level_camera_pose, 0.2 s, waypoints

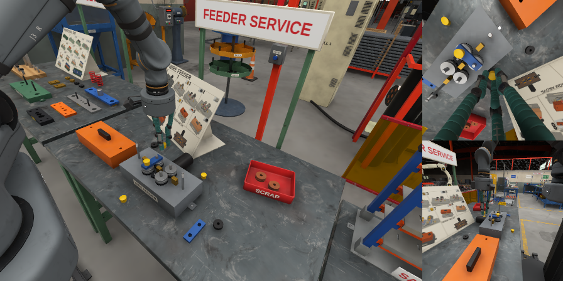R -140 446 566, 0 100 2, -80 -1 61, 19. Base. Camera 1385, 4 60 80, 100 -7 0
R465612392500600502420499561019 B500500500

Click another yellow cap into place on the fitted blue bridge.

R463607383500600501420500561009
